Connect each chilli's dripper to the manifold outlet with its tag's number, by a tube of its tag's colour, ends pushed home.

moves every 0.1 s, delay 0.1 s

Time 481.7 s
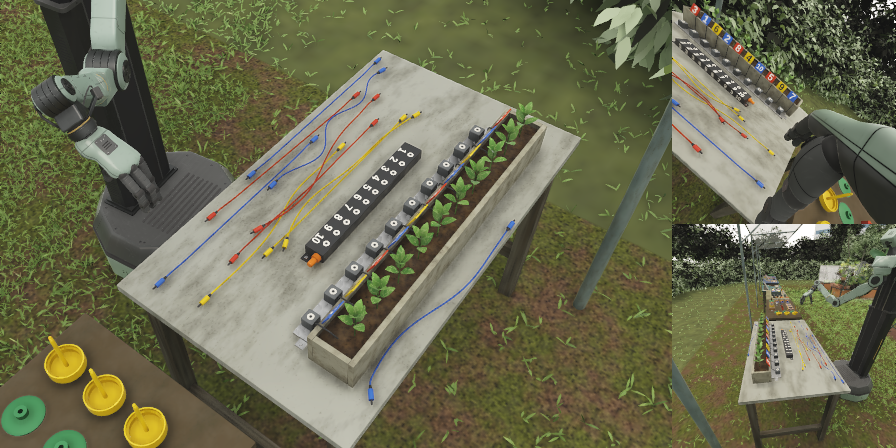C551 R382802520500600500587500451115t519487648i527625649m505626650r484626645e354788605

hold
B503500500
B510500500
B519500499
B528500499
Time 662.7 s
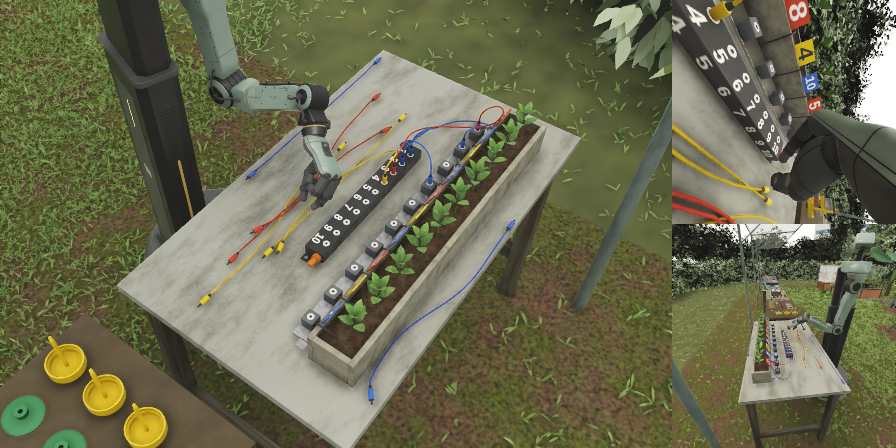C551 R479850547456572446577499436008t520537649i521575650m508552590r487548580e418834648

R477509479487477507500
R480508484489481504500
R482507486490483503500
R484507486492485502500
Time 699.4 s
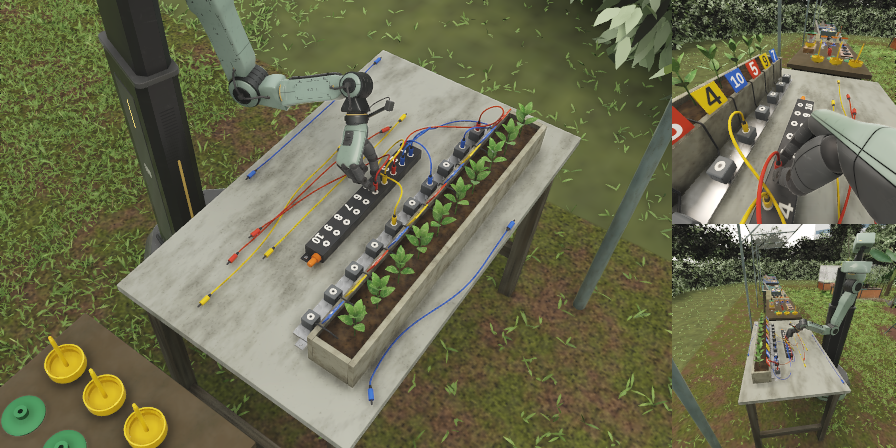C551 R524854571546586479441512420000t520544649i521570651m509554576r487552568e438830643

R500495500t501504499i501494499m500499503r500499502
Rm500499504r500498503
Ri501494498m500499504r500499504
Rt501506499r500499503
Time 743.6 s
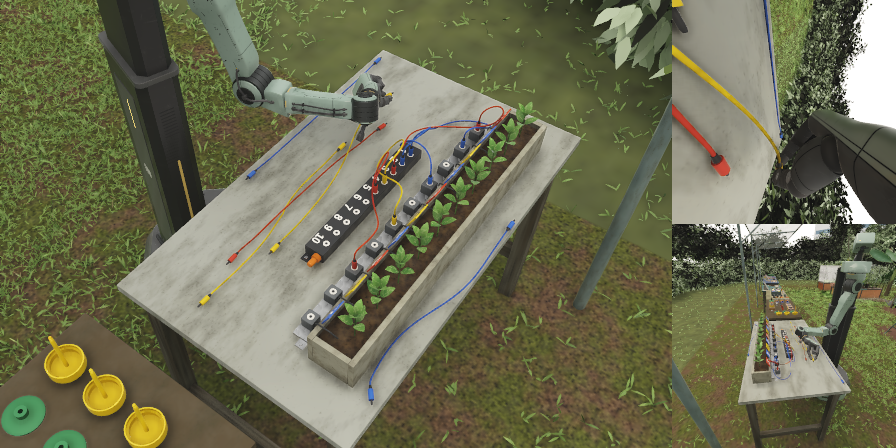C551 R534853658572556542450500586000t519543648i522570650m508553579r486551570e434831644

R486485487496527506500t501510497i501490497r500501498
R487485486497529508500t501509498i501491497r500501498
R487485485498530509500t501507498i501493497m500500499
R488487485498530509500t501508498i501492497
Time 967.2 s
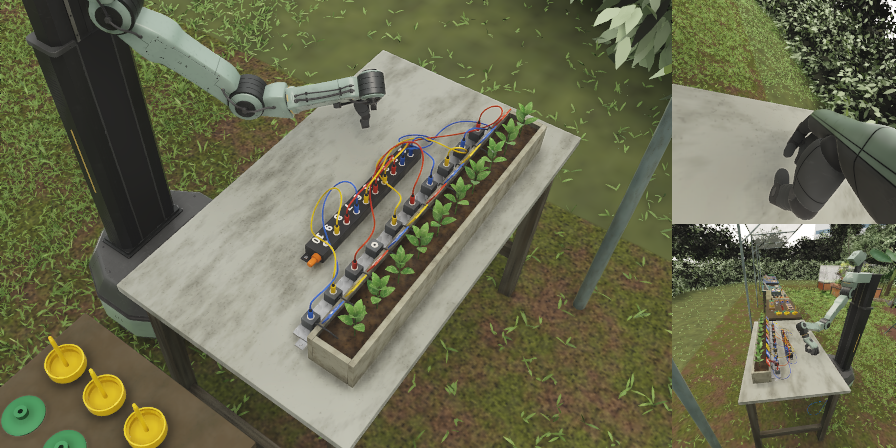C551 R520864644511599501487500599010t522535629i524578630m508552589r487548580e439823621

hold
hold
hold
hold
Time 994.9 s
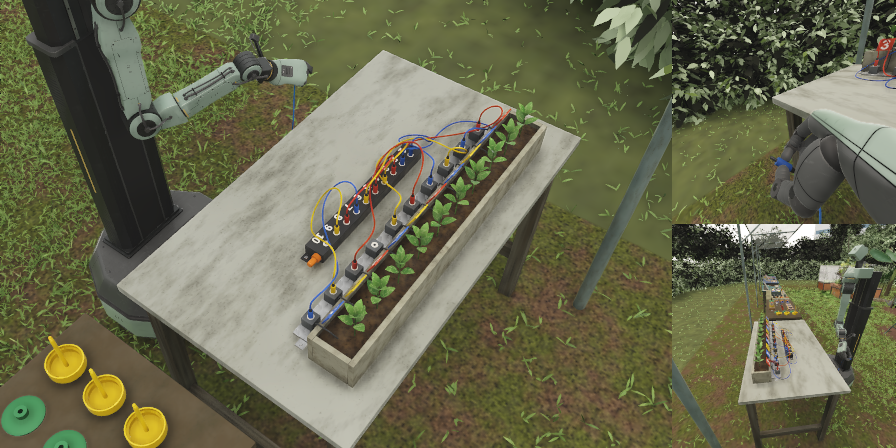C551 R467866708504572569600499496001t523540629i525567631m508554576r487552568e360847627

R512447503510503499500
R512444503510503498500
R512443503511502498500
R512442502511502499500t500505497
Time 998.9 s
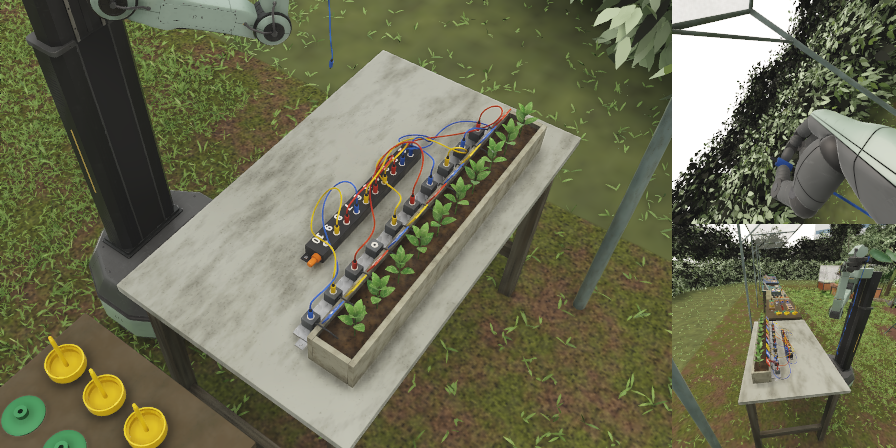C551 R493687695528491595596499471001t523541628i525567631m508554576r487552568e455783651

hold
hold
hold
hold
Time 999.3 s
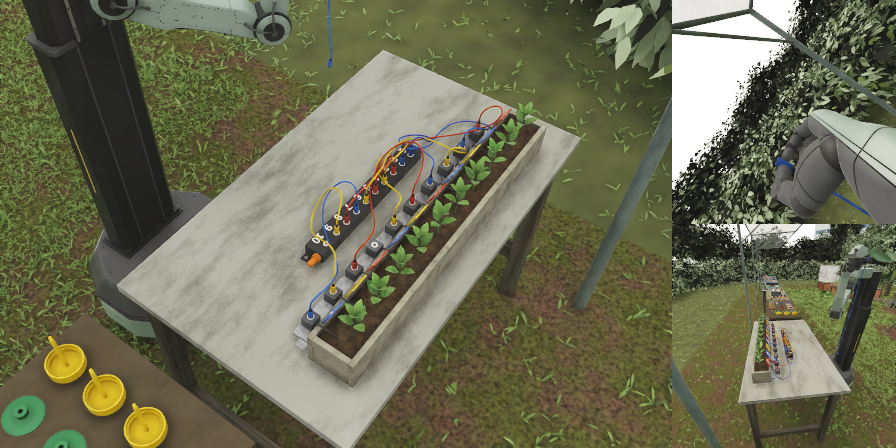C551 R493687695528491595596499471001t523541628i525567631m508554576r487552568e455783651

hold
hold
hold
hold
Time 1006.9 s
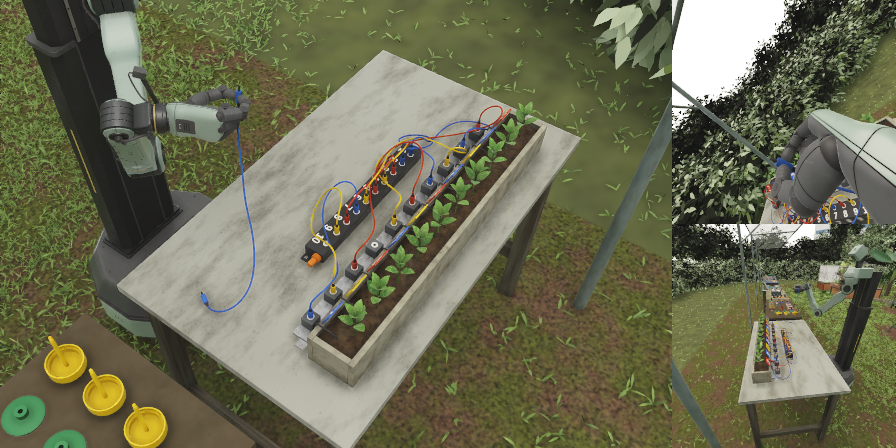C551 R453758546566514574574500433000t522541629i525566631m508554576r487552568e378825567

R523535536495493505500
R522535536495494504500
R521536536494495504500
R520536535494499505500
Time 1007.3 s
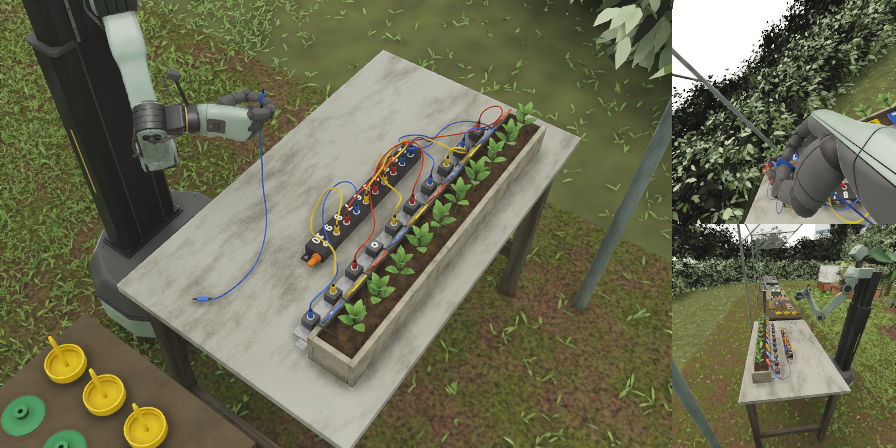C551 R462775562559525577579499439000t522541629i525566631m508554576r487552568e383833581

R519537535494503505500
R519538535494505505500
R518538534494506505500t501509496i501492495
R518539533495506505500i501491495
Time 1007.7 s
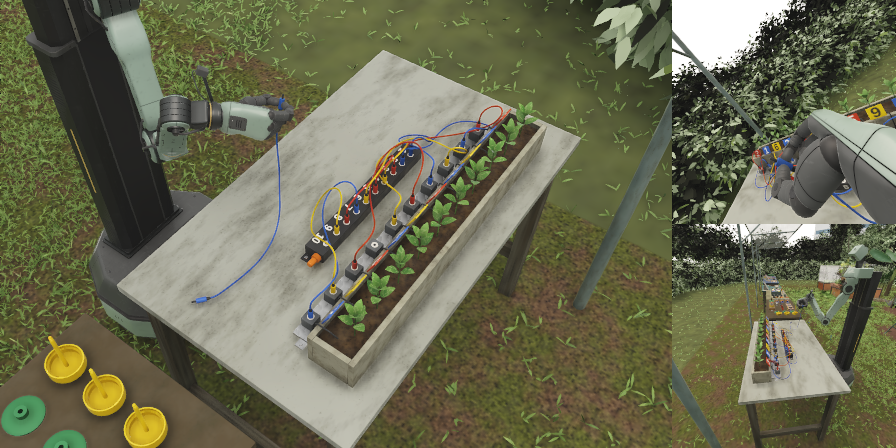C551 R471793577562536570575500433000t522541629i525566631m508554576r487552568e381841599

R518539533495506505500
R517539534494506505500t501508497i501493496
R517540534494506505500t502509496i502492495
R517538532494505507500i502491495
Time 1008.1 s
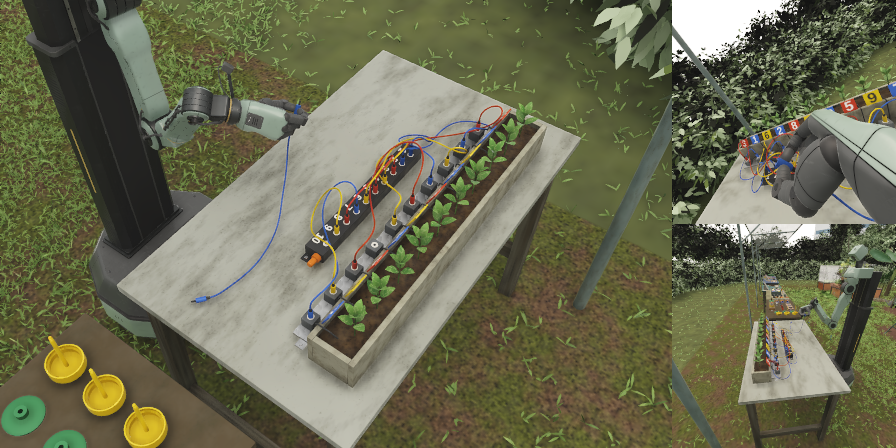C551 R478809590564545562569500428000t522541629i525567631m508554576r487552568e374846618

R516536531492505508500t502510495i502490495
R516535530492506509500
R515534529492506509500
R515534529492505509500
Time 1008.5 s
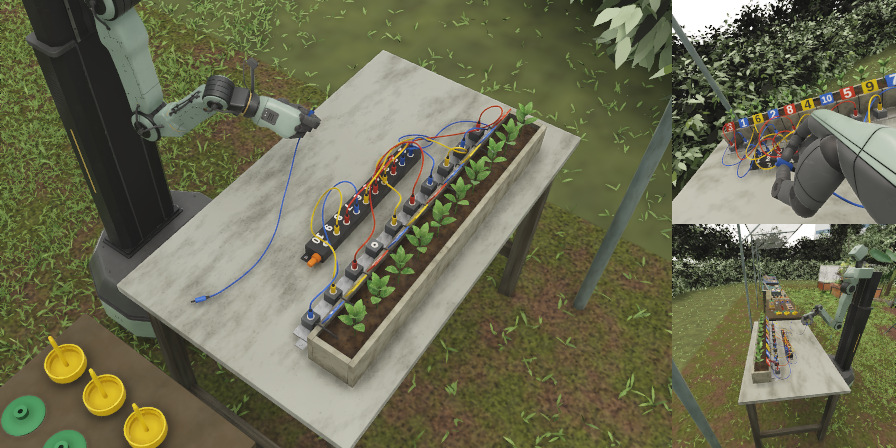C551 R486827604561562549563500422000t522541629i525566631m508554576r487552568e368847626

R516535529492505510500
R517535529493505510500i501491495
R518536529493505511500
R520537529492506512500
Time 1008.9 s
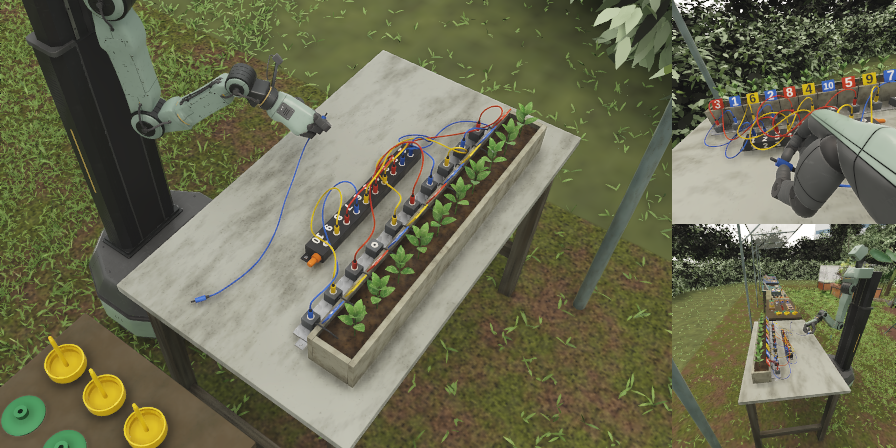C551 R492842615554575538557500418000t522541629i525566631m508554576r487552568e369847628

R522538527491509514500
R524538525491512515500
R525534520492513515500
R525531515493513515500
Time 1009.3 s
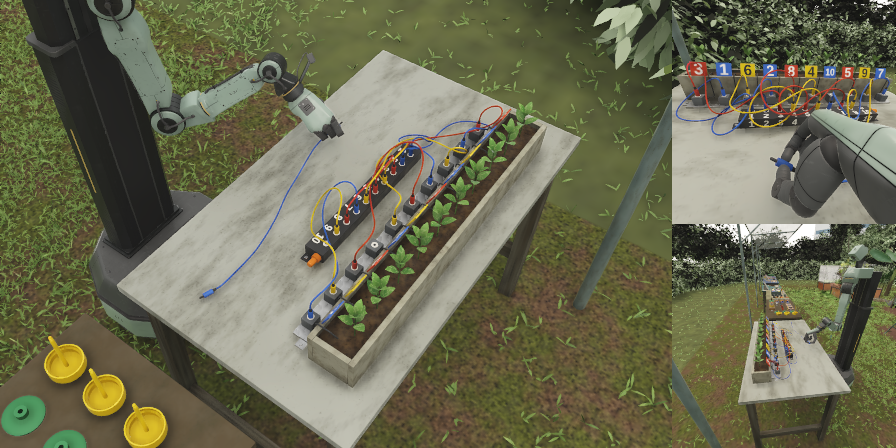C551 R504861626539590517540500408000t522541629i525566631m508554576r487552568e384845631

R522526510494512513500
R518523508496511512500
R512518505497509509500
R507514503498506507500
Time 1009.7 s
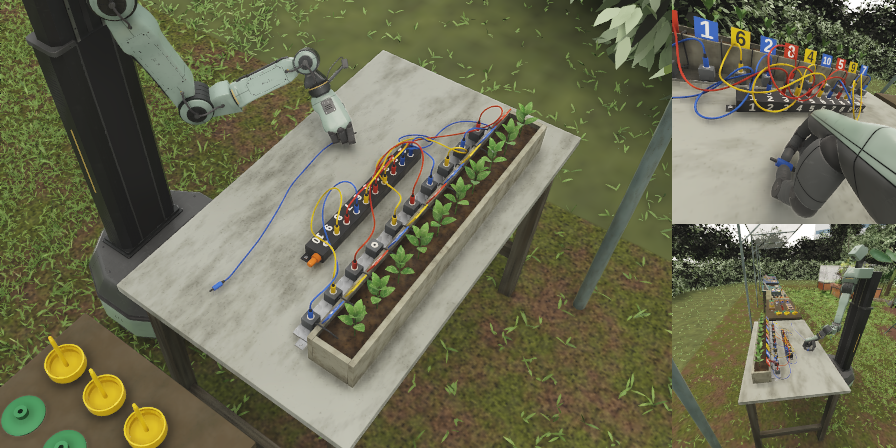C551 R510870629527596507526500404000t522541629i525566631m508554576r487552568e401839636

R503508501499503504500t502509496
Rt501508496i501493496
Rt501505498i501496498r500500499
hold
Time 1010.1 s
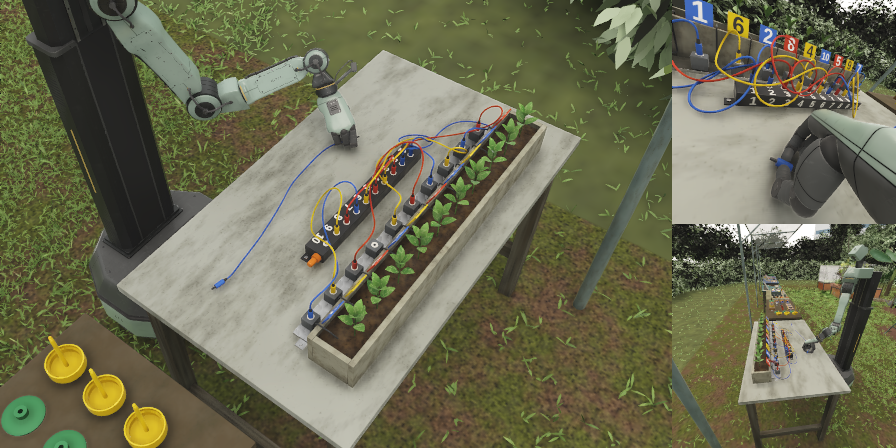C551 R511872629524597506524500403000t522541629i525567631m508554576r487552567e404838637

R500500500t501505498
hold
hold
hold
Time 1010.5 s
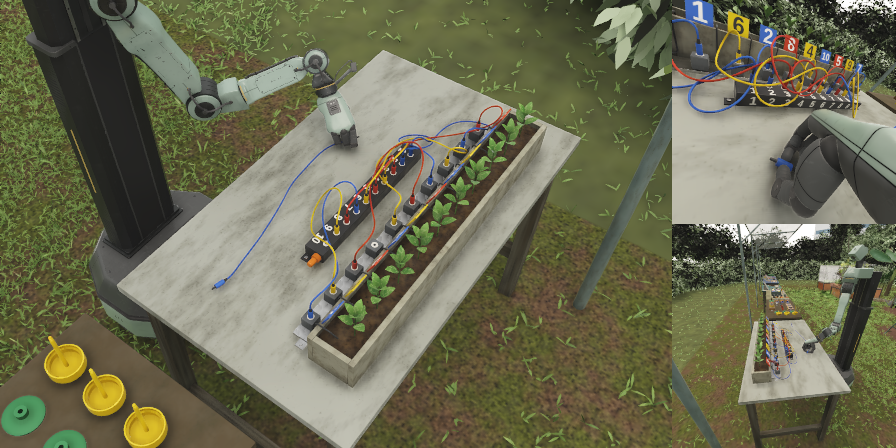C551 R510872629524597506524500403000t522541629i525567631m508554576r487552567e404838637

hold
hold
hold
hold
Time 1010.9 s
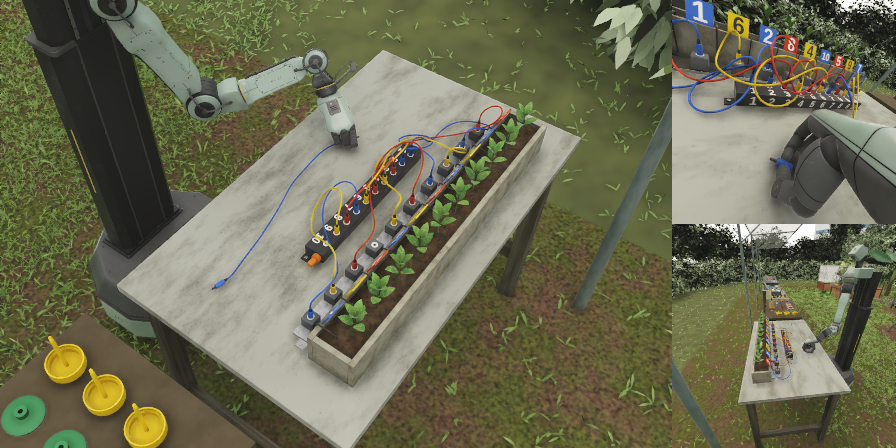C551 R511872629524597506524500403000t522541629i525567631m508554576r487552567e404838637

Rt500503499i500497499
Rt500501500i500499500
Rt500499500i500501500
hold
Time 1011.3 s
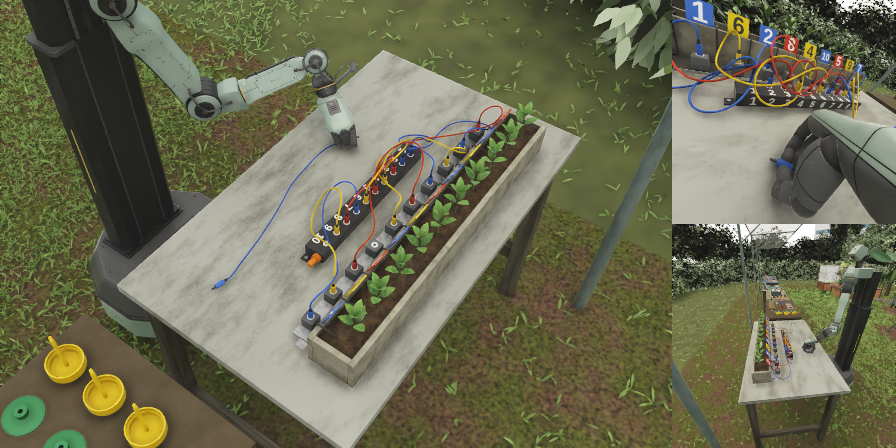C551 R511872629524597506524500403002t522540629i525568631m508554576r487552567e404838637

Rt500499499i500501499
Rt500499500i500501500
Rt501495500i500505500
Rt501491500i499510500m500499506r500498505
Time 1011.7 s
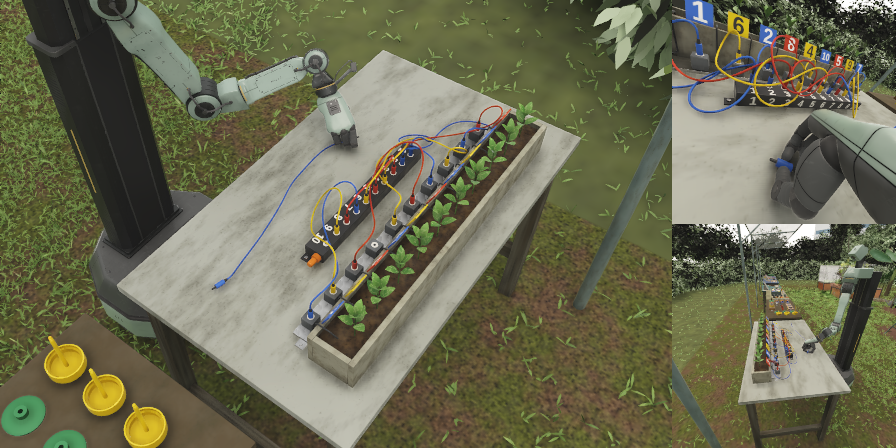C551 R511872629524597506524500403005t522538629i525570631m508554576r487552567e404838637

Rt500493500m500499507r500498506
Rt500498500m500500507r500499506
Rt499502500m500500507r500499507
Rt500502500m500500506r500499506
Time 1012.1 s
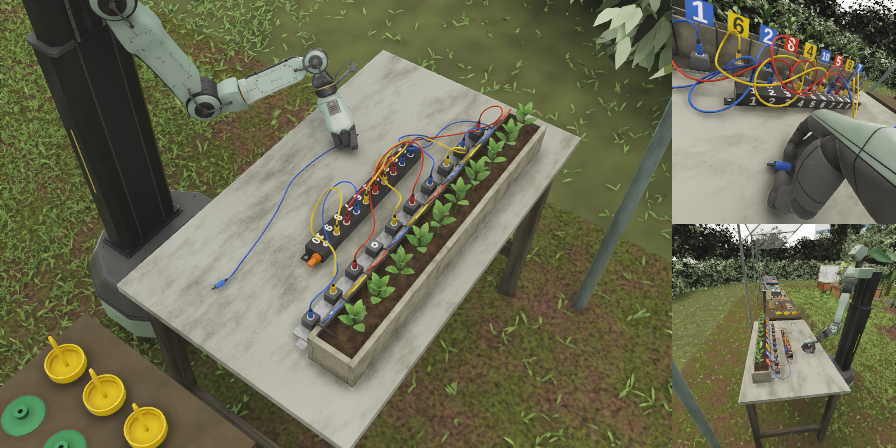C551 R511872629524597506524500403013t522533629i524579631m508553585r487549575e404838637

Rm500499505r500499505
R500498500r500500503
R500493500
R500487500r500500501
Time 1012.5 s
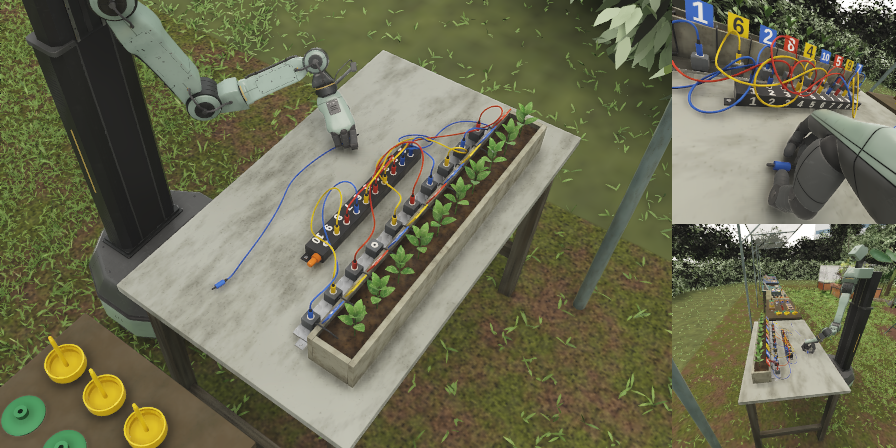C551 R511871629524597506524500403013t522534629i524579631m508552589r487549579e404838637

R500481500m500500501
R500476500
R500473500
R500472500
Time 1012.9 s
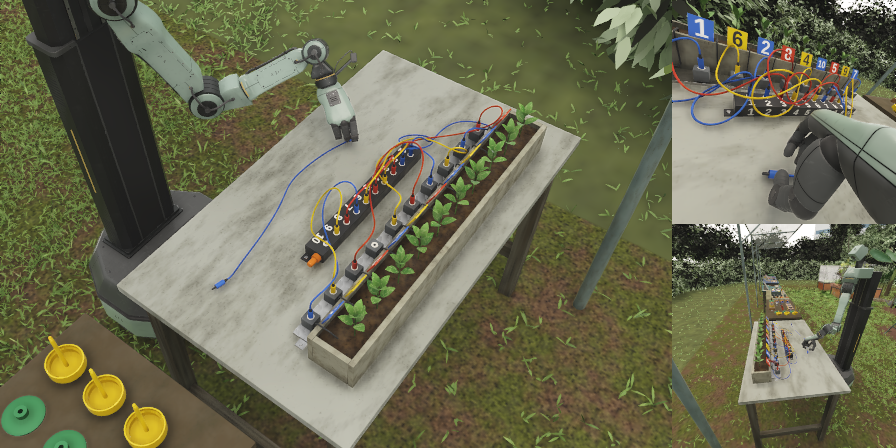C551 R510861629524597506524500403013t522534629i524579631m508552590r487549580e407837638

R500477500
R500489500
hold
hold
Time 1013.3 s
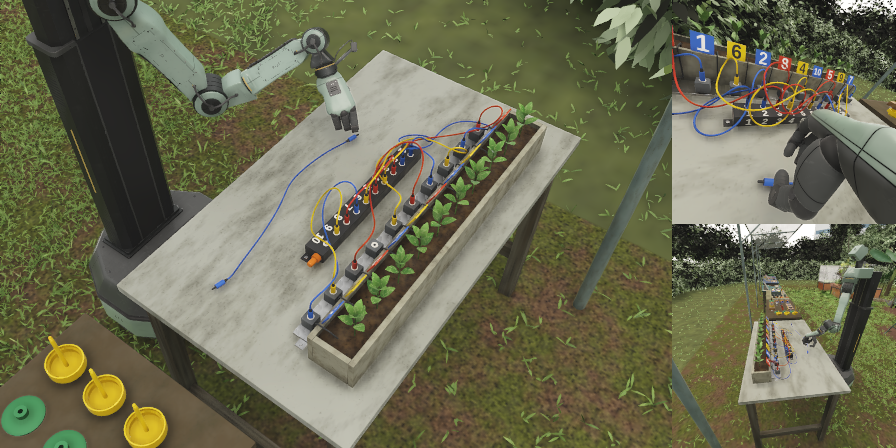C551 R511855629524597506524500403013t522534629i524579631m508552590r487549580e409836638

Rt500500501i499501501
Rt500495507i497509510
Rt501481518i496526518
Rt499464519i497535516
Rt498461511i499531507
Rt498472502i501521500
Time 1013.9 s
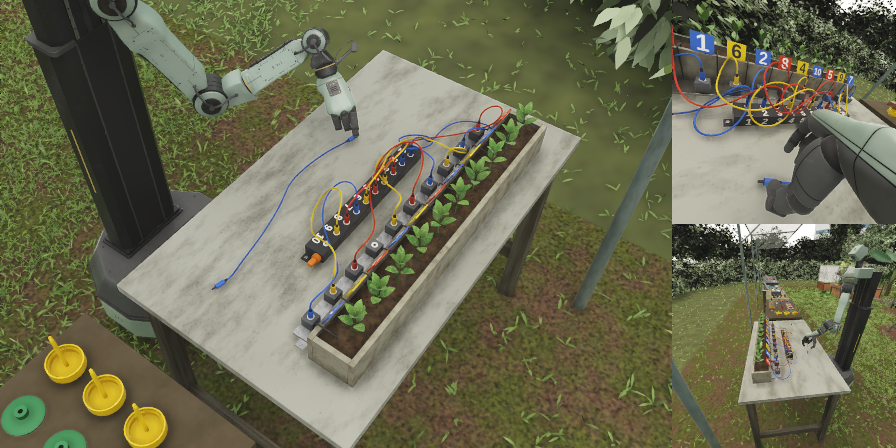C551 R511855629524597506524500403055t522508649i519610650m508552590r487549580e409836638

Rt498487498
Ri500504499
hold
Rt499499500
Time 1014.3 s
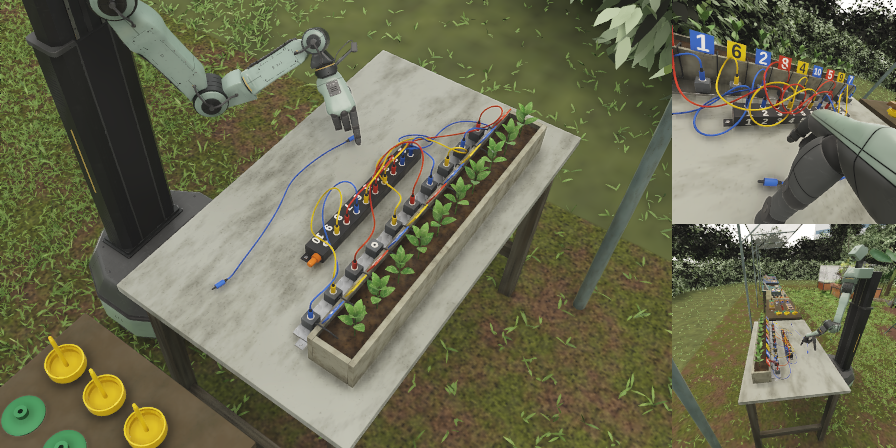C551 R511855629524597506524500403082t520488648i520625648m508552590r487549580e409836638

hold
hold
hold
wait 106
R502497500498489507500t500503501i500493502
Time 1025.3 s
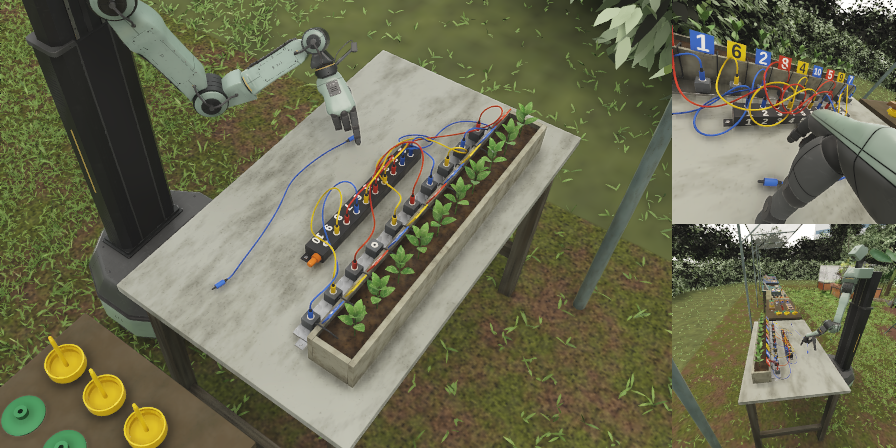C551 R511855629524597506524500403082t519487647i519625648m508552590r487549580e409836638

R504495500495479514500t500507501i500489501
R504495500492475516500t500510501i500487501
R503496502491474515500t500511500i500489500
R503495502490474513500t500510500i500490500
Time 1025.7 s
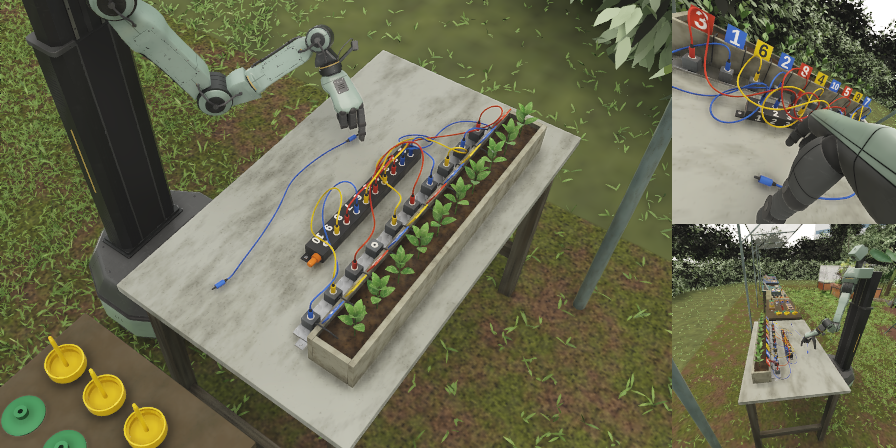C551 R511853629503600501552499415067t520496649i520612650m508552590r487549580e414833638

R502495502489474512500t500510500i500489500
R501496503489474511500t500511500i500489500
R501496504488474509500t500511500i500489500
R501497504487473507500t500511500i500489500
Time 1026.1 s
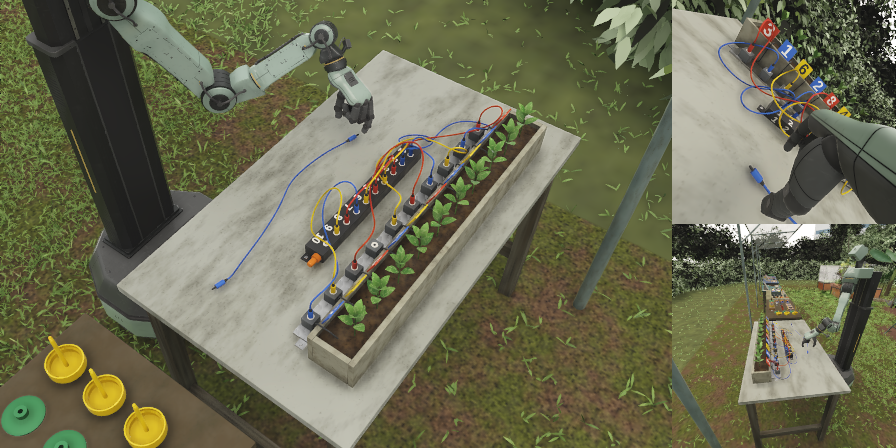C551 R511851629487597479585499447045t520510649i520597650m508552590r487549580e415832639

R500497503487473506500t500510500i500489500
R498497503487473504500t500510500i500489500
R498498503487473503500t500510500i501489500
R497497503487472501500t500510500i501489500
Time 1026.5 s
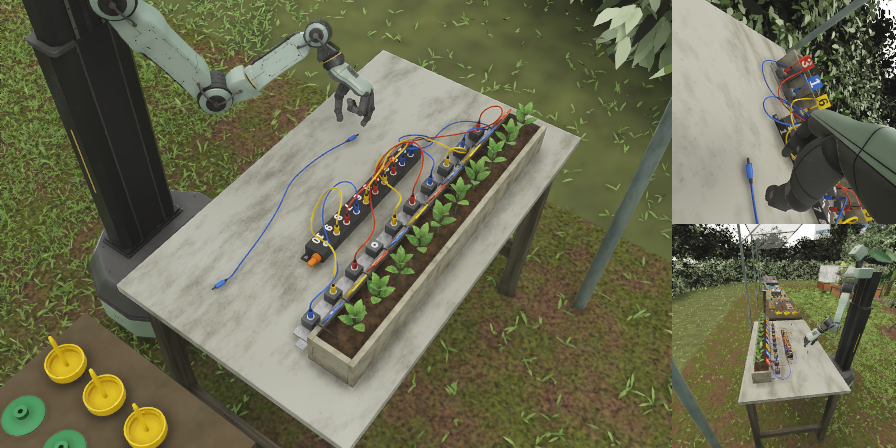C551 R511850630493590458598499481029t520521649i520585650m508552590r487549580e409835639

R497497502487472500500t500510500i500495500
R496498502488472499500t500510500i500495500
R495498501489472497500t500502499i500496499
R494500501490472496500t501512497i502484496m500500497r500500498
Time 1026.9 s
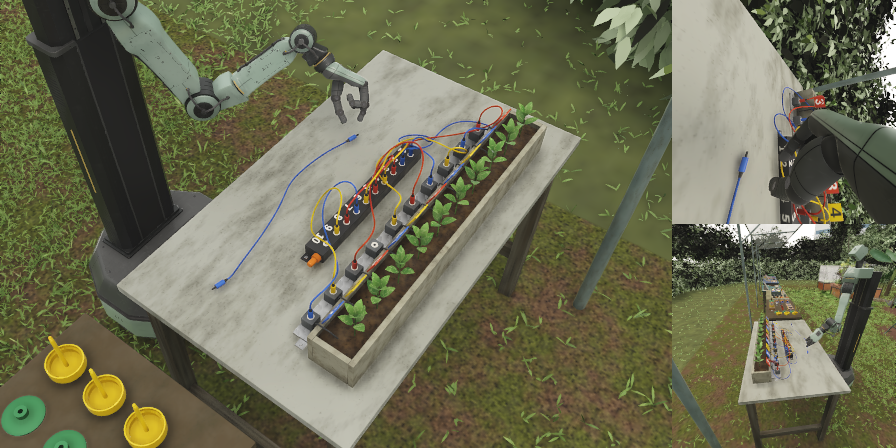C551 R511848631516580442597499525013t520533649i521577650m508552590r487549580e398841636

R494502500491471495500t500501500i500499500m499500500r500499500
R495503500492471494500t500502501r500500501
R495505498493472494500i499506502m500500501r500500501
R496506497494474495500t501510497i502490497m500500498r500501498
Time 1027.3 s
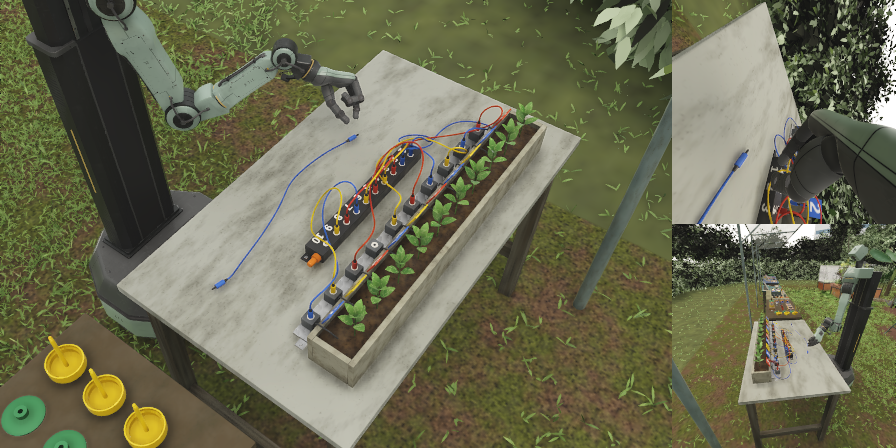C551 R510848631547569446577498564008t520536649i521573650m507552590r487548580e384845631

R497505497495475495500t500501500i500501501m501500500r500500499
R497505497497475495500t499500500i499503501m500500501r500500501
R497505496498476495500r500500501
R498504496498477495500r500500501
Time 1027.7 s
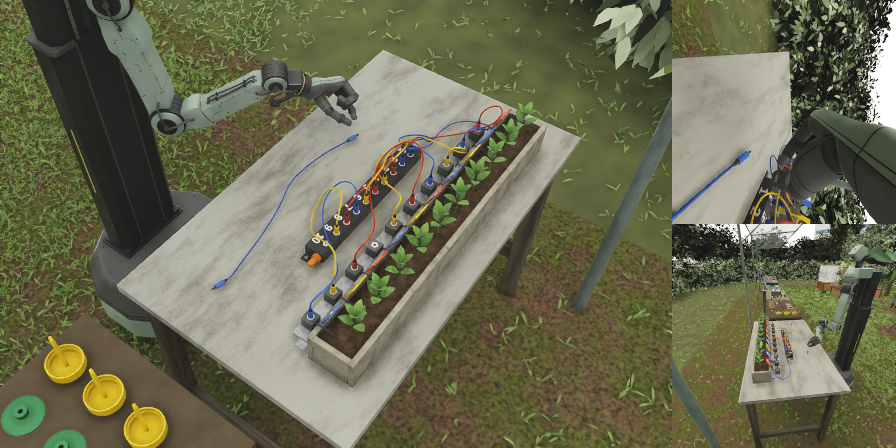C551 R509850631573560467543498590006t519538648i521574650m508552590r487549580e379846627

R498505496499476496500
R499505496499474496500
R500505495500472496500
R501505495500470497500
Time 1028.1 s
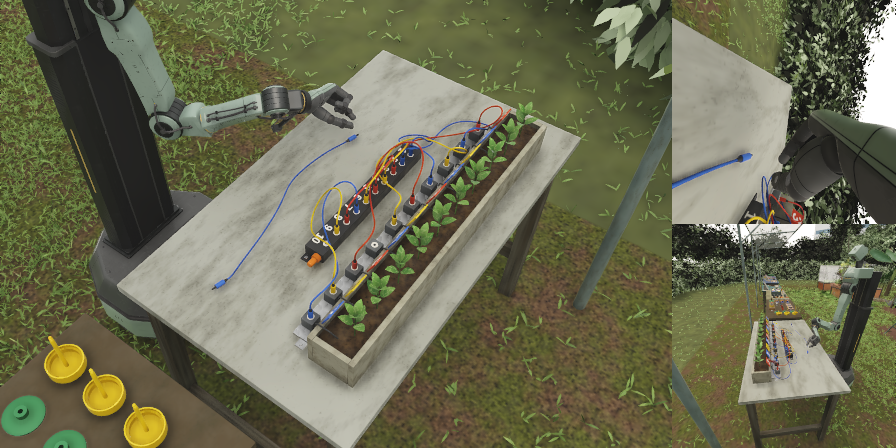C551 R509852630584554497505498600006t519538648i521574650m508552590r487548580e384845623

R501505494500469497500
R502505494501469498500
R502505495501470499500
R503505495500472500500
